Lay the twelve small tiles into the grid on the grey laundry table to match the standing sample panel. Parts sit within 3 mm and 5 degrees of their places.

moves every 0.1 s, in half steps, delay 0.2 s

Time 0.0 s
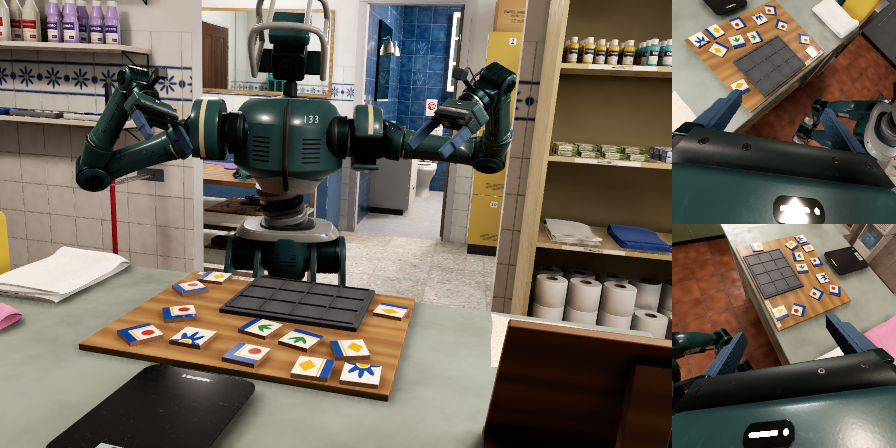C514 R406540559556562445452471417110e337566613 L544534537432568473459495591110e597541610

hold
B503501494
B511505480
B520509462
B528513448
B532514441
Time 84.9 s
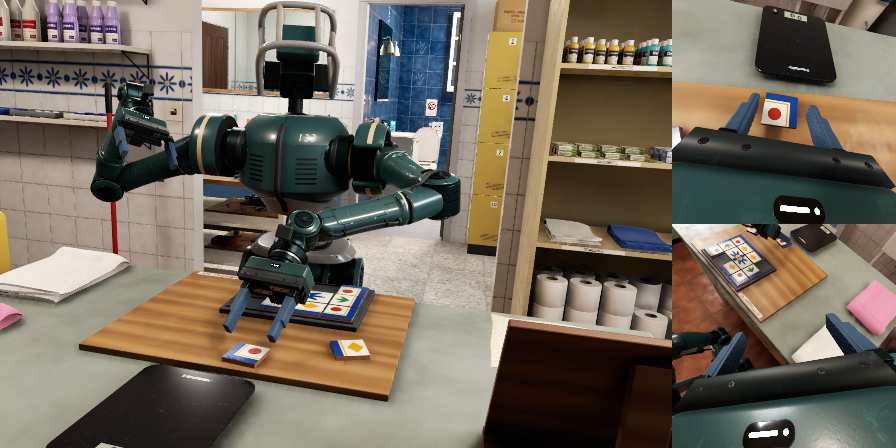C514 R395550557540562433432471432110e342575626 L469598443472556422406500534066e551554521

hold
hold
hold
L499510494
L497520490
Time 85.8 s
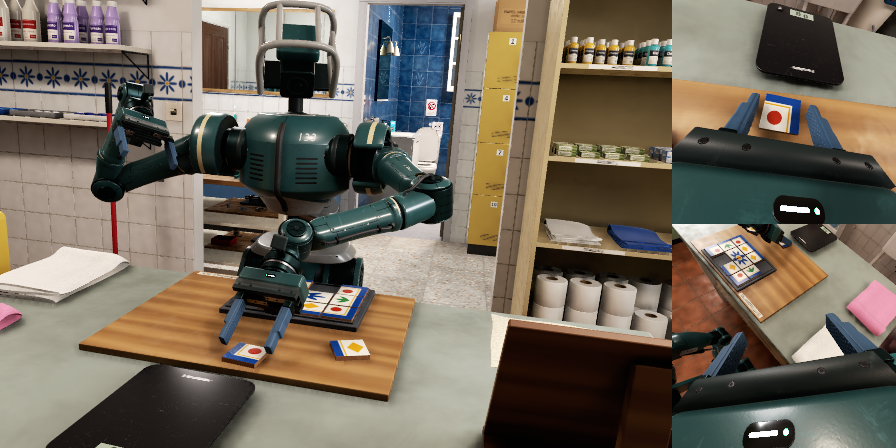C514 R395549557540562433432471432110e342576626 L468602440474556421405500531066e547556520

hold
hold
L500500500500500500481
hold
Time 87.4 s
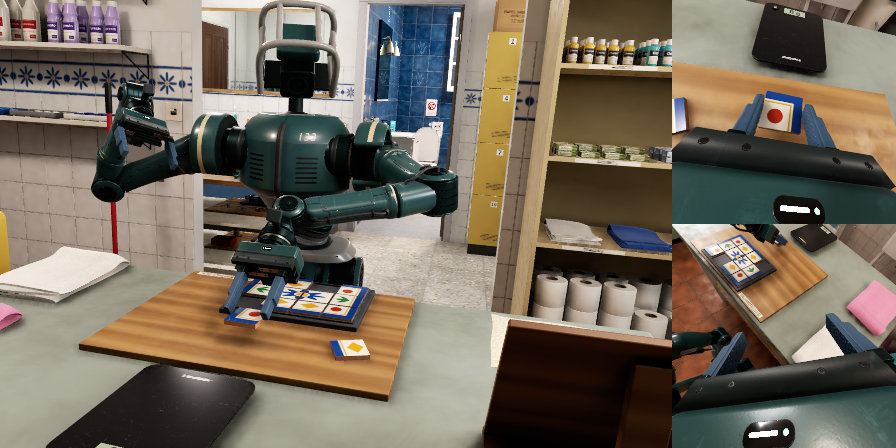C514 R395550557540562433432471432110e342576626 L466595457479558421404503528054e549552520

L483506591503496494500e483500494
L485512591503494494500
L486514587501494494500
L488512567500496496500
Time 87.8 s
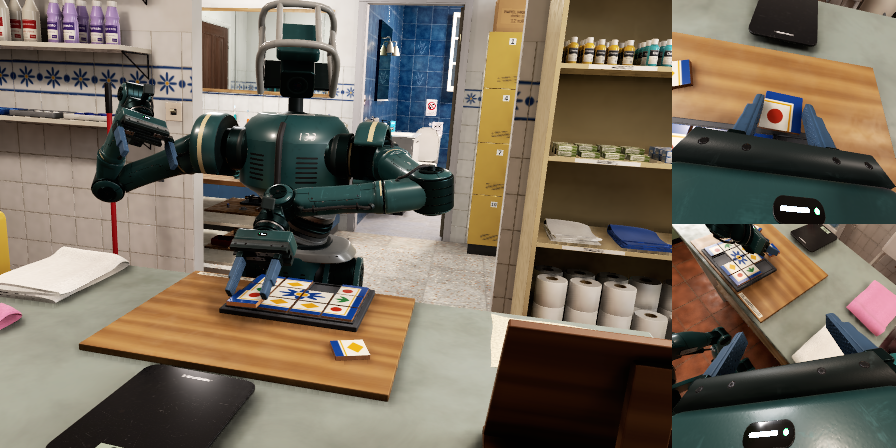C514 R395550557540562433432471432110e342576626 L462595479485560421403507524054e545552519

L491510545502498498500
L495506522
hold
hold
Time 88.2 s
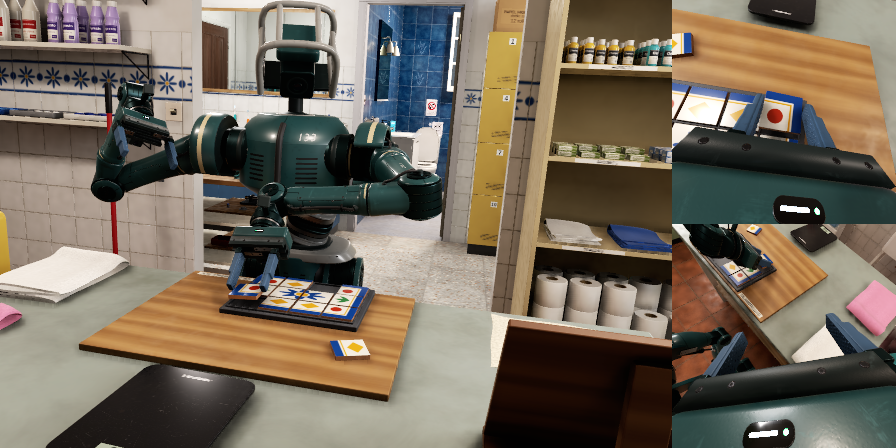C514 R395550557540562433432471432110e342575626 L460597489487561422403509523054e541554518

L500500500
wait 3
L502508500
L502516500500498500500
L502516500
L500510500
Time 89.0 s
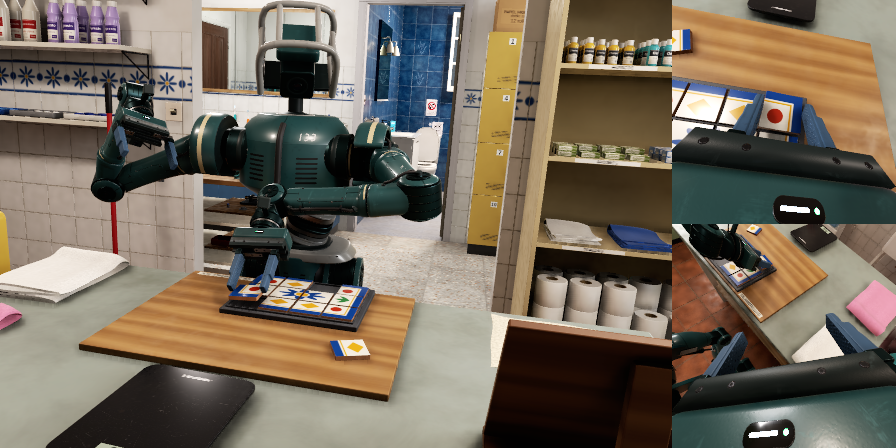C514 R395550557540562433432471432110e342576626 L461599489488561422403509522054e541555518

L496506498
L494502497
hold
L498502500500500500510
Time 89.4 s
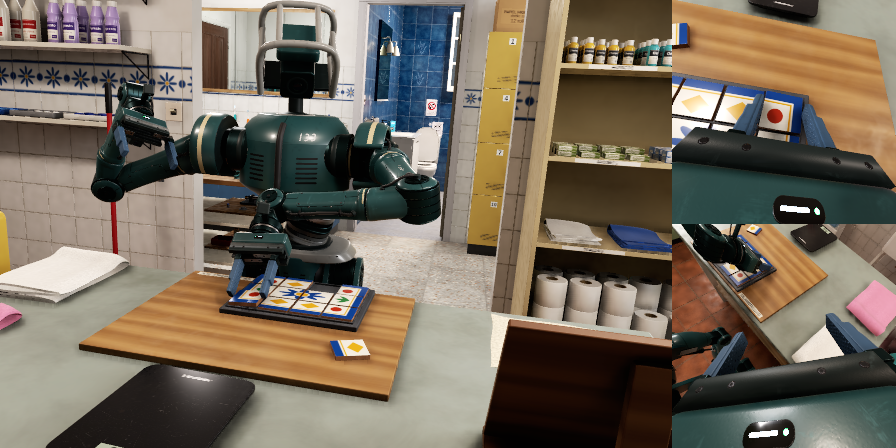C514 R395550557540562433432471432110e342576626 L460600489488561422403509522054e540556518

L500502500500500500508
hold
hold
hold
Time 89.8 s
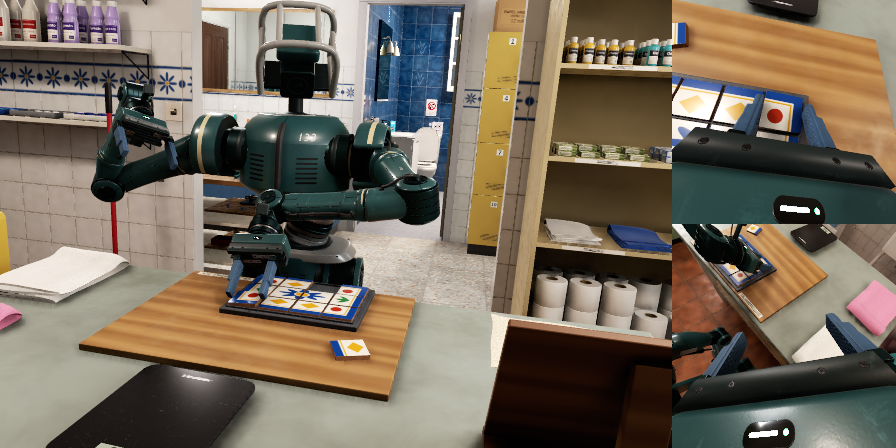C514 R395550557540562433432471432110e342576626 L460601489488561422403509521054e540557518

hold
hold
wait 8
L500488500500500500504
L504476496
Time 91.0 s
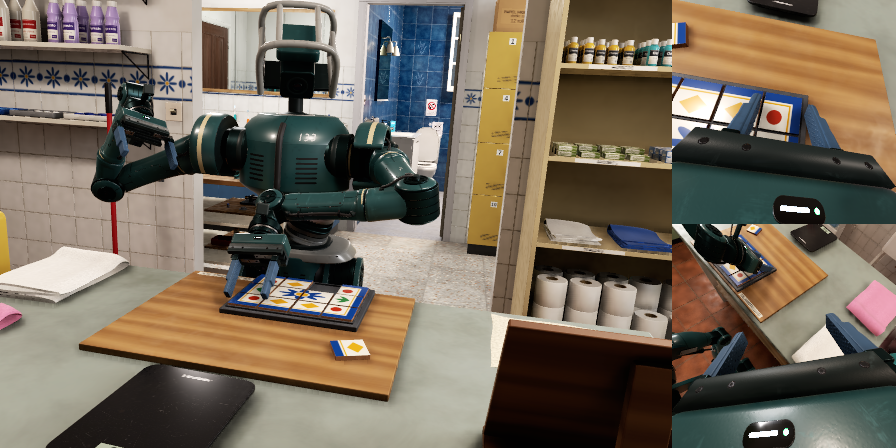C514 R395550557540562433432471432110e342576626 L460601489488561422403509522062e540557518

L522476482500496502500
L544486465500488502500e536484506
L569492446500482504500e551484512
L582492433498480504500
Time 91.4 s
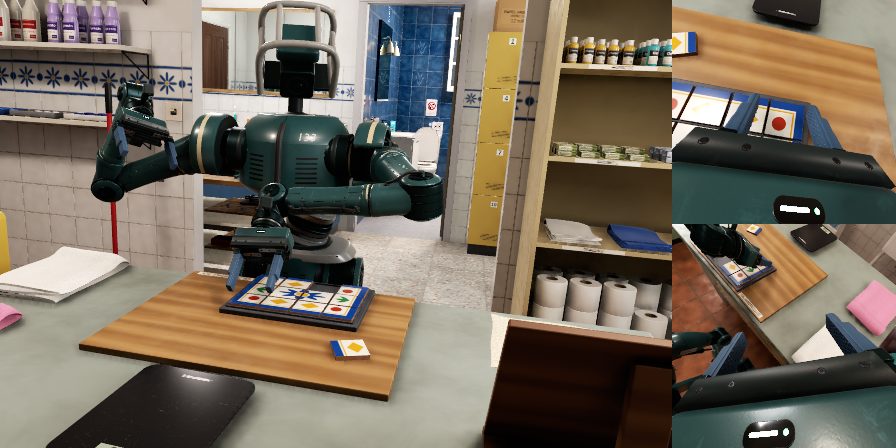C514 R395550557540562433432471432110e342576626 L463597486489561421402508519066e542555518

L589494430500478504500
L591496430499478506500
L590502432497478506500
L590508432498478504500e540500521
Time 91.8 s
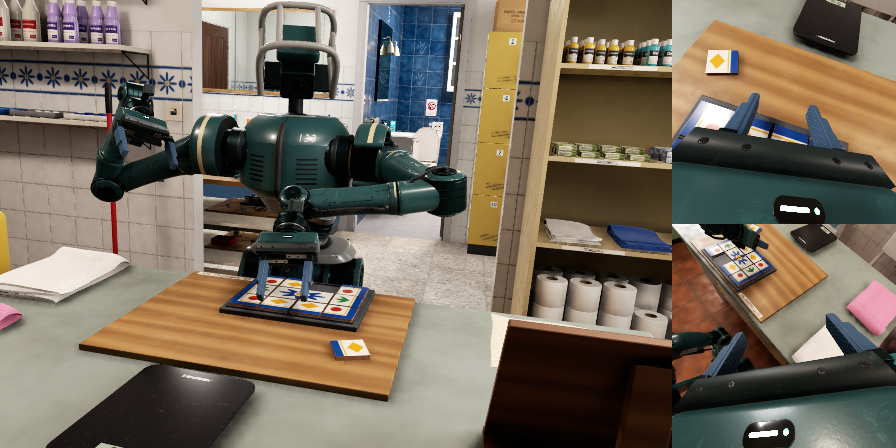C514 R395550557540562433432471432110e342575626 L481595472500560420400505504066e554553522

L589512430498476504500e528496515
L586514434498478504500
L566514449498484502500
L544510467500490502500
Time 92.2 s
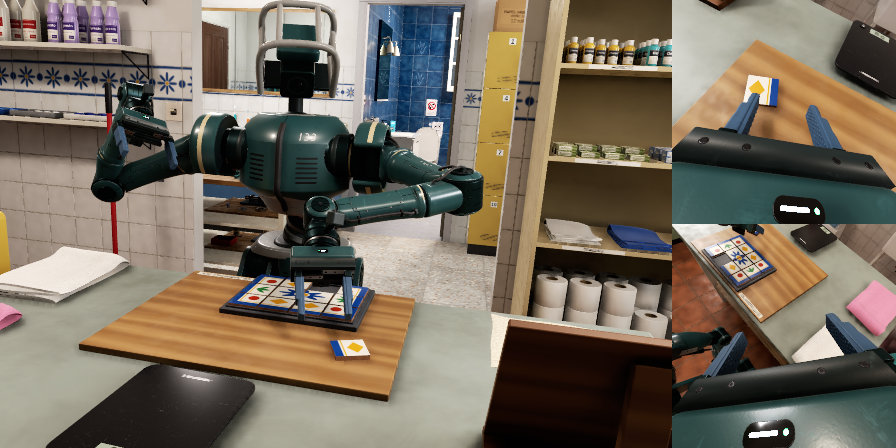C514 R395550557540562433432471432110e342576626 L502598455513559420401501485066e564553527

L520504484500494502500
L507500495
hold
hold
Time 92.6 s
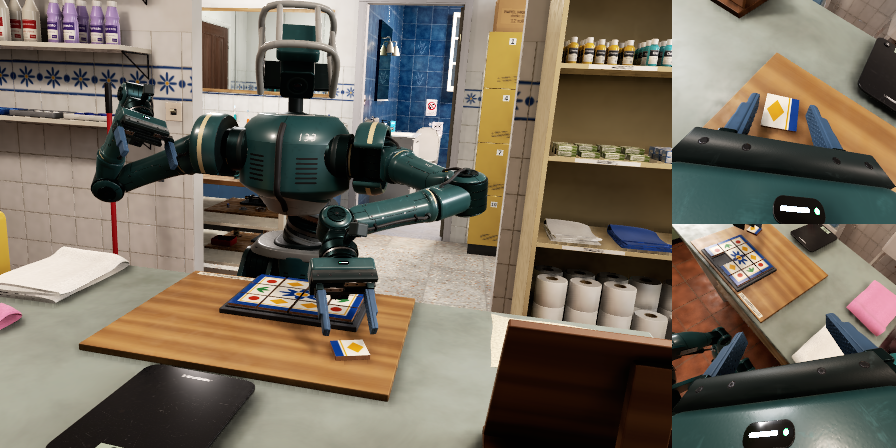C514 R395550557540562433432471432110e342576626 L508599451516559421402500480066e566553528

L500500500
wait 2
L500510496500500498500
L501520490
L499522492
L498518496
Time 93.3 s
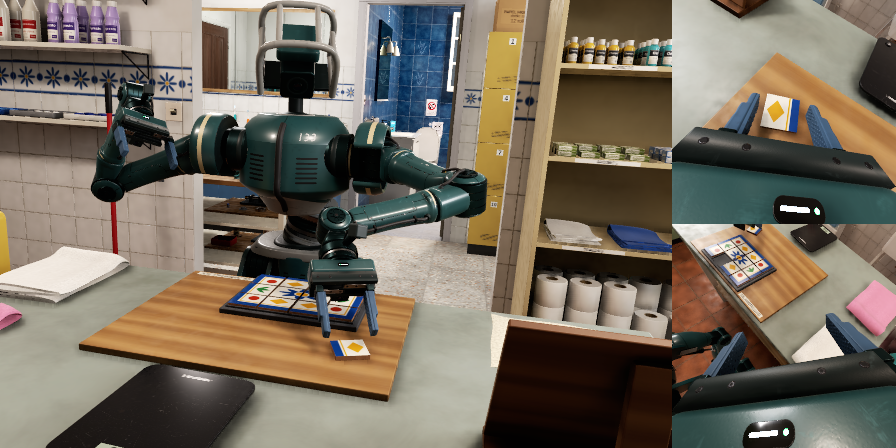C514 R395550557540562433432471432110e342576626 L508600450517559421402501480066e565554527

L500514498
L502510500
L500504500
hold
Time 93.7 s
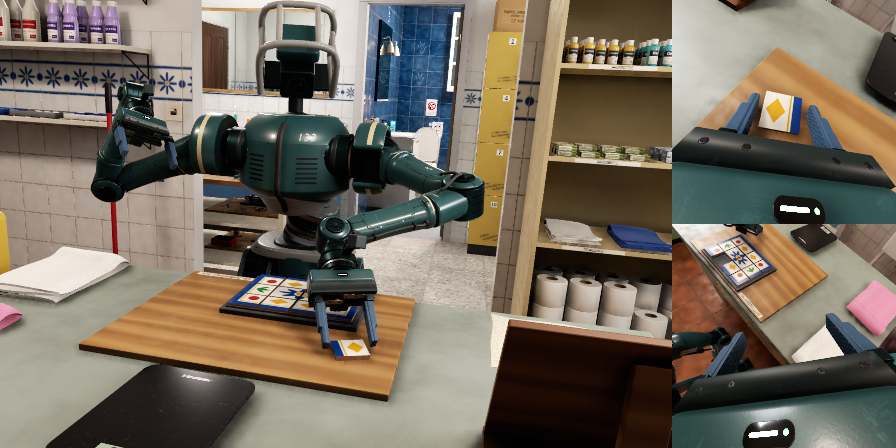C514 R395550557540562433432471432110e342576626 L508604449517559421402501480066e564556527

L500500500500502500481
hold
hold
hold
hold
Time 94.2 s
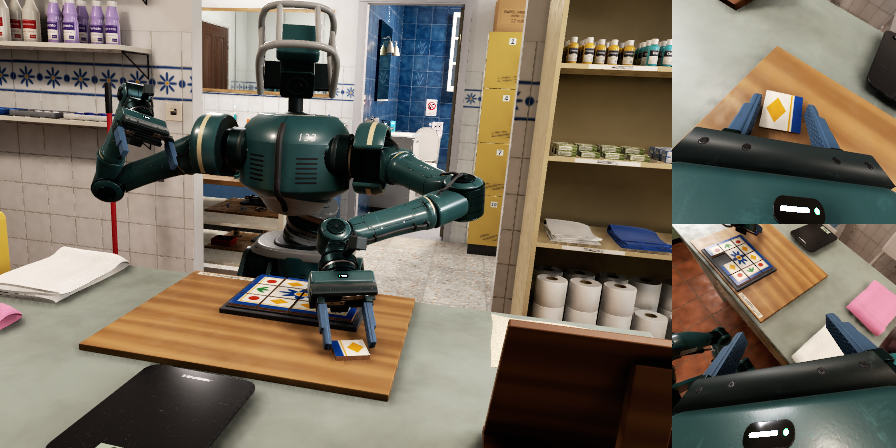C514 R395550557540562433432471432110e342576626 L508604449516559421402501481056e564556527

hold
L500496500
L500476500500500500504
L500456502
L497464510500508498500
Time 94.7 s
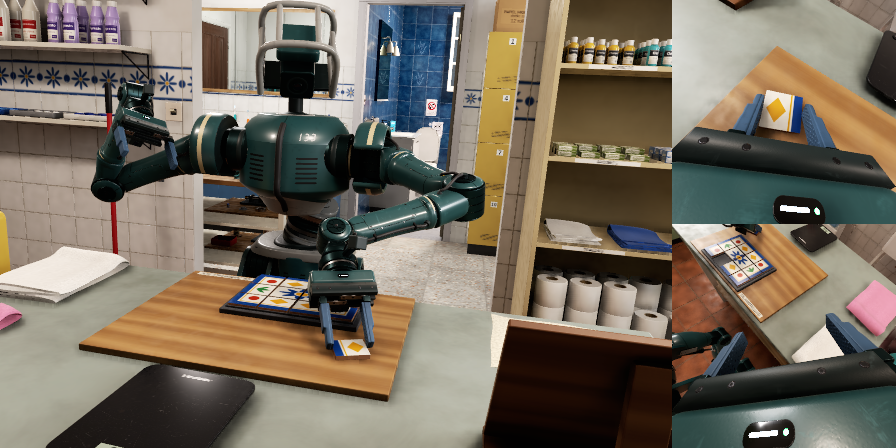C514 R395550557540562433432471432110e342576626 L508602449516559421402501481054e565555527

L494484519500518498500e526482515
L493492529500528498500
L491492539502536500500
L491494541502538500500
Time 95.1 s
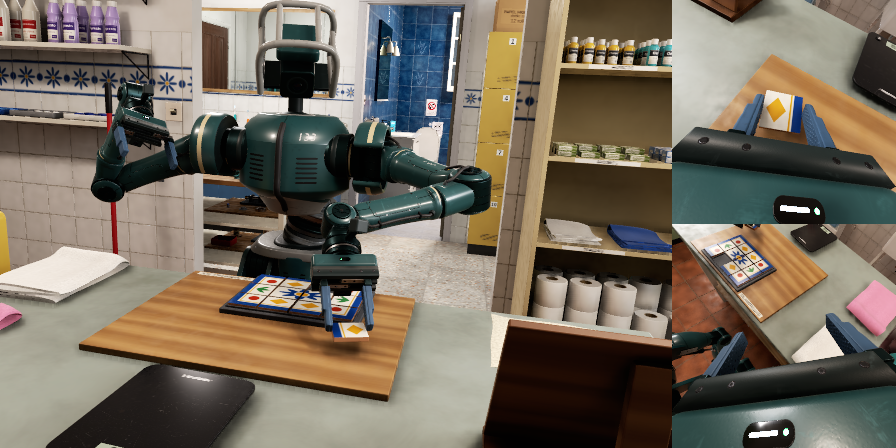C514 R395550557540562433432471432110e342576626 L507597453507559419400502493054e570552530

L489492541502538498500
L489494541500538498500
L489494541500538498500
L489496541500538498500
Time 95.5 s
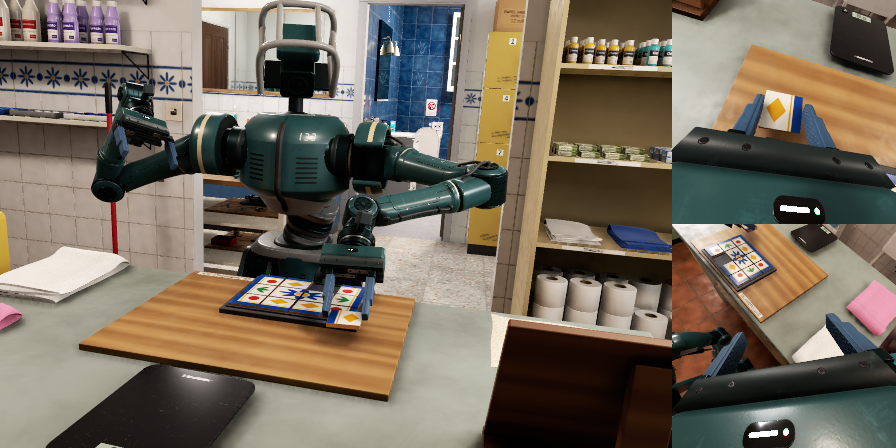C514 R395550557540562433432471432110e342576626 L505596461487560421402503518054e578550537

L489494541500538498500
L491494541500538498500
L491496541500538498500
L489498541500538498500
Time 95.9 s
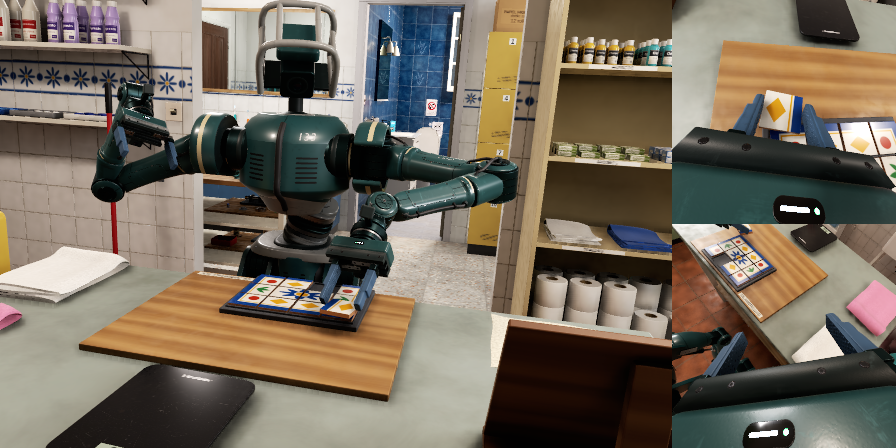C514 R395550557540562433432471432110e342576626 L503595470466560428411504545054e586549545

L489498541500538498500
L491500543500538498500
L491500543500538498500
L491500541500538498500
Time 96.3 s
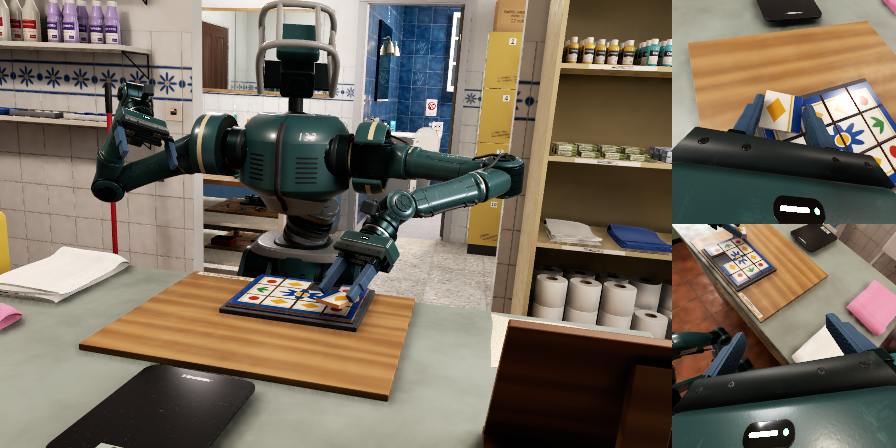C514 R395550557540562433432471432110e342576626 L501594480446561442429505571054e592547554

L491502541500538498500
L491504541498538498500
L489502543498538498500
L489502543498538498500
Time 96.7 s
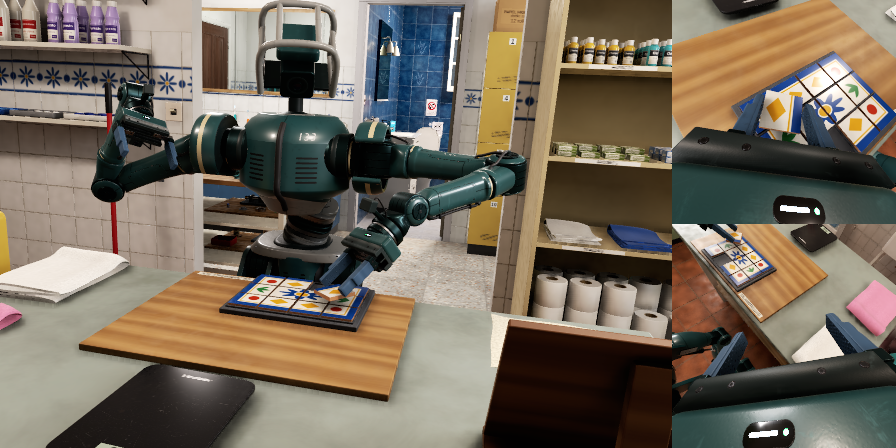C514 R395550557540562433432471432110e342576626 L499594488434562457449505586054e594546557

L491504543498538498500
L491506543498538498500
L491506543498540498500e497498492
L491506543500540498500e495498489
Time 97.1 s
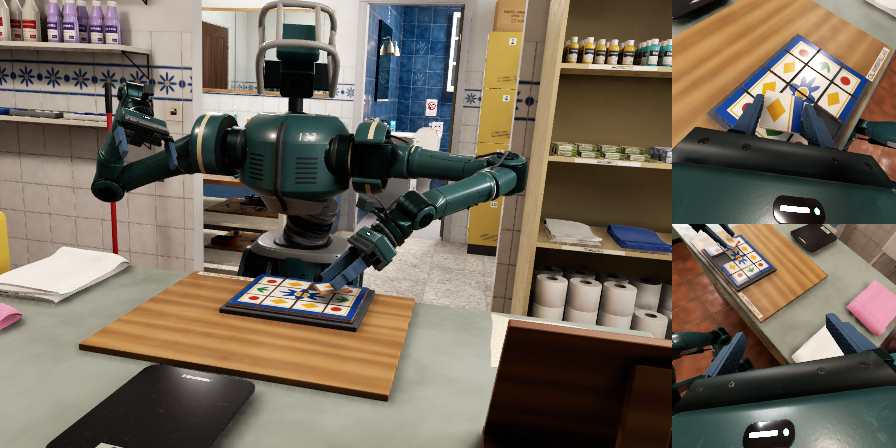C514 R395550557540562433432471432110e342576626 L497595497426562476474507596054e595547559

L491506543500538498500e497498490
L491506543498538498500
L491506541498536500500
L494506534498528500500
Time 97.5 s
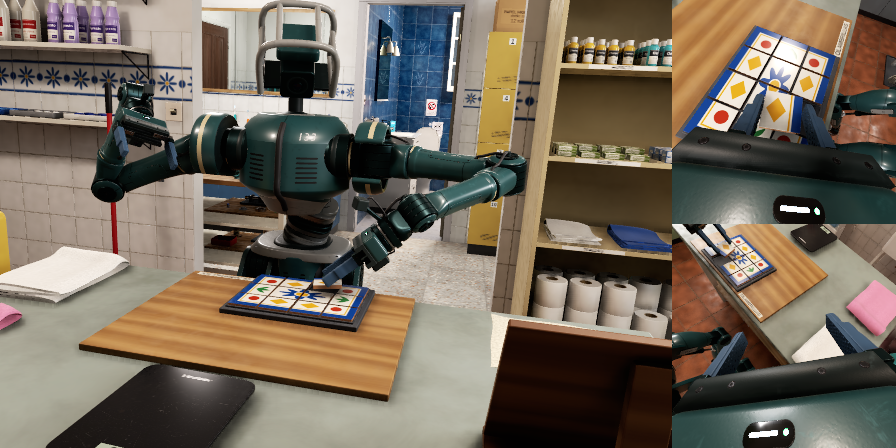C514 R395550557540562433432471432110e342576626 L495596508423563500507508599054e593547557

L497504522498520500500
L499500510500510500500
L500500502
hold
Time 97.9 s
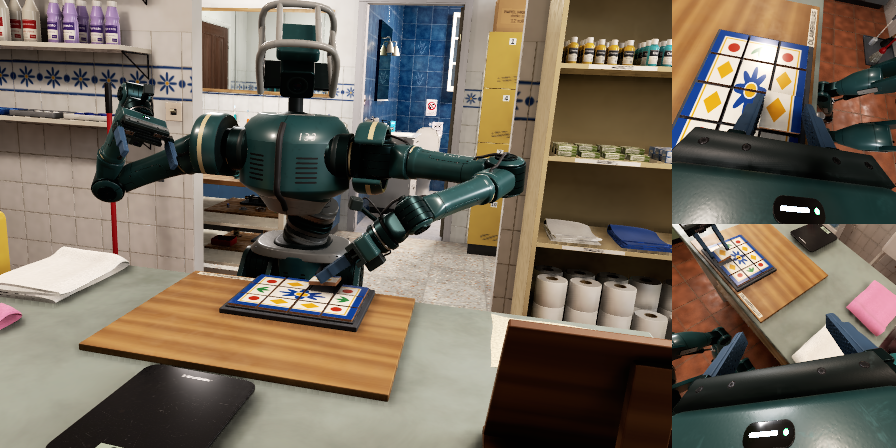C514 R395550557540562433432471432110e342576626 L495597513423563512522509597054e593547555

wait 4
L500508502
L500516502502502500500
L502518500
L500512500
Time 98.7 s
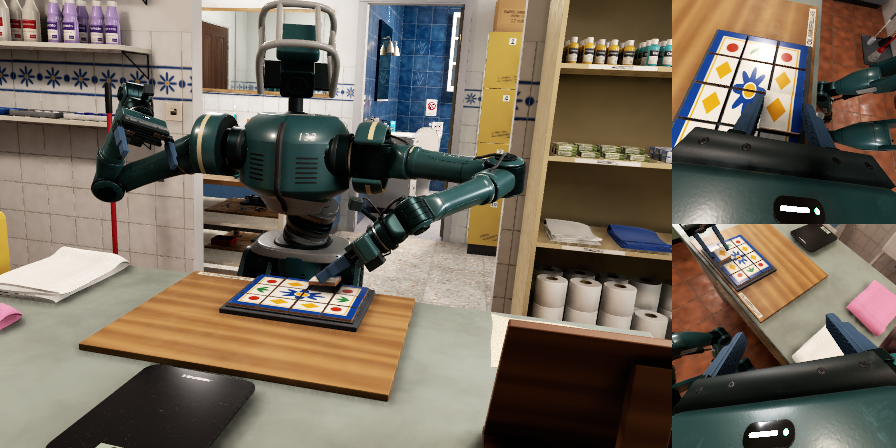C514 R395550557540562433432471432110e342576626 L495598513423563512522509597054e592548555

L498506504
L497502506
hold
L500502502500500500510
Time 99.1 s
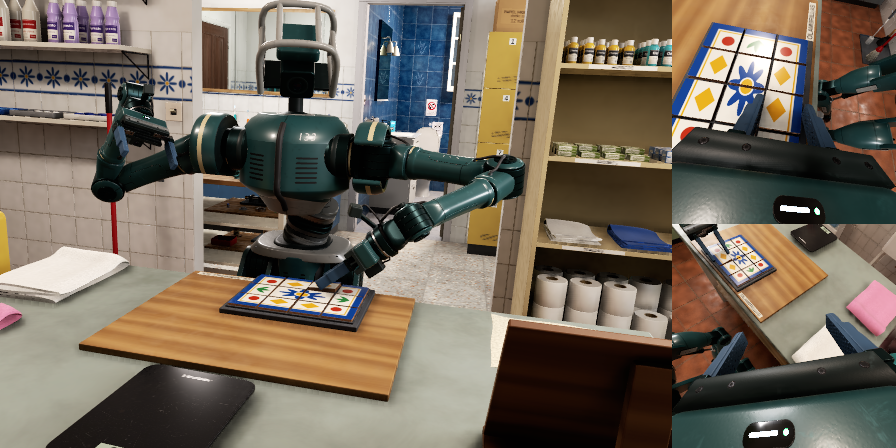C514 R395550557540562433432471432110e342576626 L495600514423563513523508597054e592548554

L500502502500500500508
hold
hold
hold
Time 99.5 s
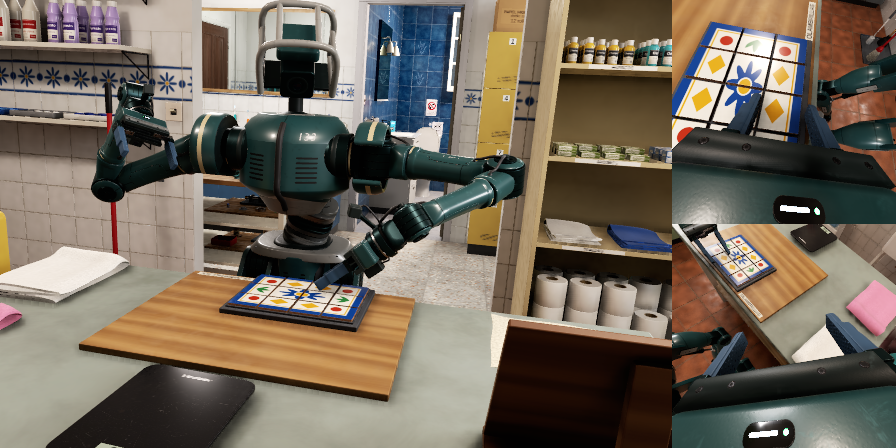C514 R395550557540562433432471432110e342576626 L494601514423563513523508597062e592548555

hold
L500486500500500500504
L502472498500500500540
L511458493502500500540
L524446487504500500537
L539428478504500502500
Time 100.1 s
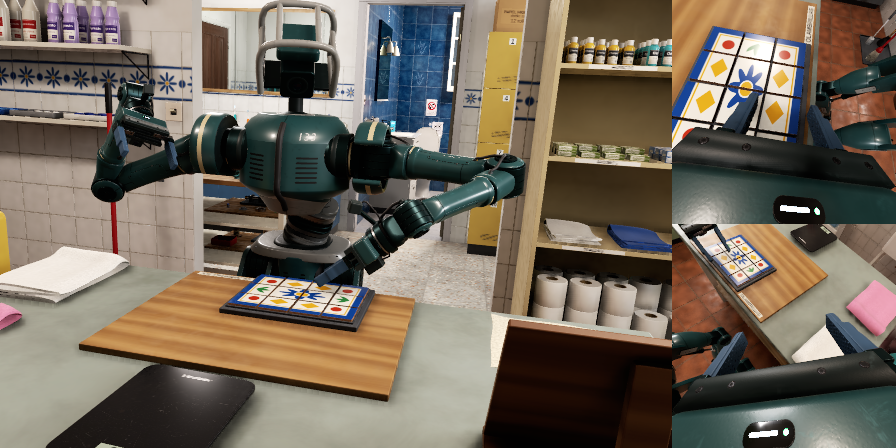C514 R395550557540562433432471432110e342576626 L495598514423563512522508597073e593548555

L547416475504500502500
L549414474504500502500
L549426474504502502500
L549456474504502502500
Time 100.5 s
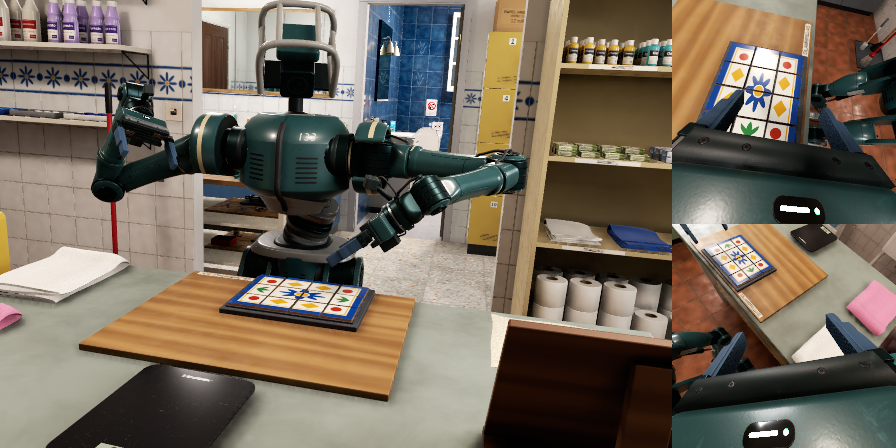C514 R395550557540562433432471432110e342576626 L503581509423562514522506597110e595545559

L549486474504500502500
L549500474504500502500
L550502472504500502500
L550500472504500502500
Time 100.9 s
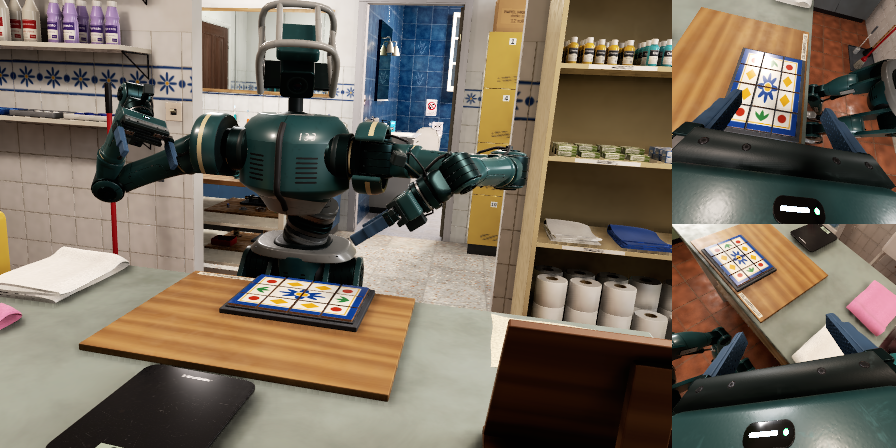C514 R395550557540562433432471432110e342576626 L513573504422560516523503597110e595544559

L547500475504500502500e495494493
L537502480504500502500
L522500486
L511502493
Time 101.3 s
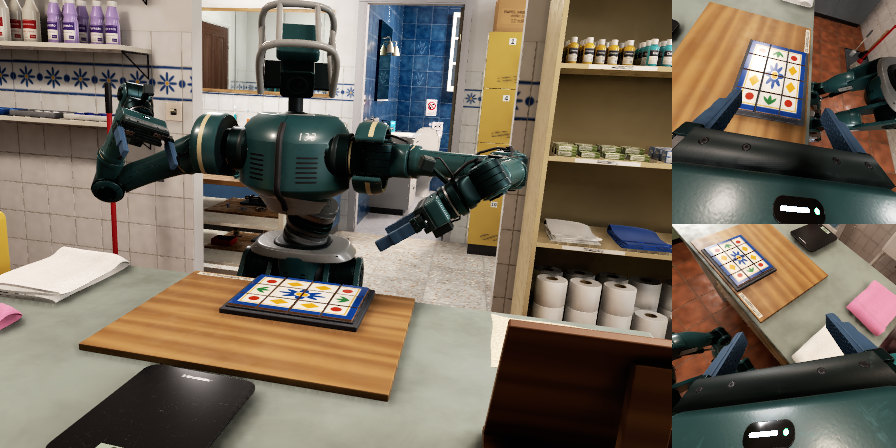C514 R395550557540562433432471432110e342576626 L524573498420558518523501597110e594544558

hold
hold
hold
hold
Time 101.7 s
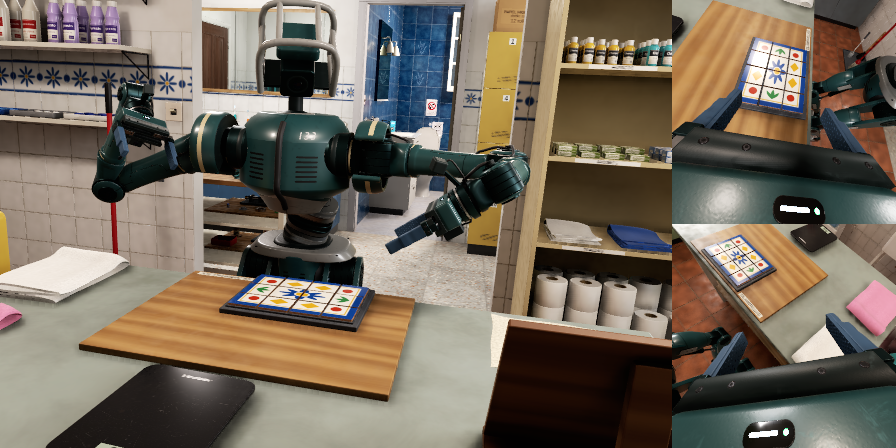C514 R395550557540562433432471432110e342576626 L527573496420557519523500597110e594544558

hold
hold
hold
hold
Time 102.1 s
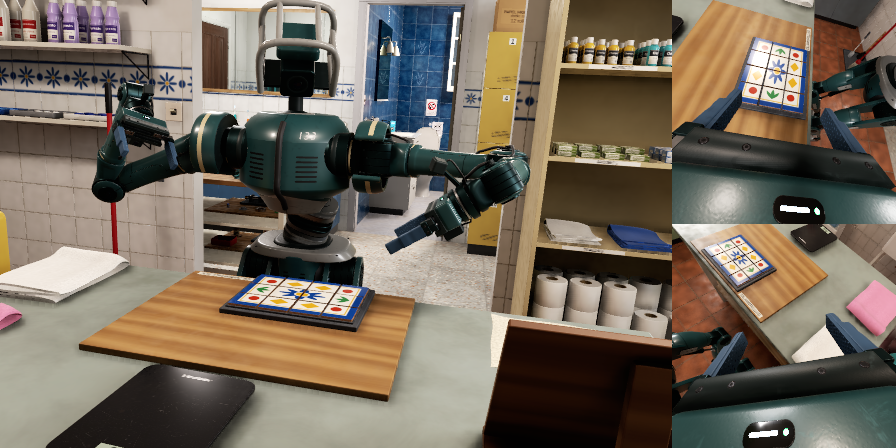C514 R395550557540562433432471432110e342576626 L527573496420557518523500597110e594544558

hold
hold
hold
hold
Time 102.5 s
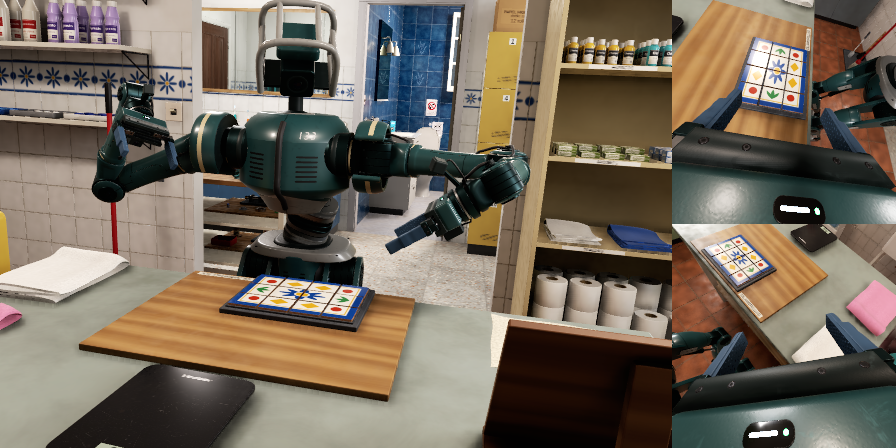C514 R395550557540562433432471432110e342576626 L527573496420557518523500597110e594544558

done
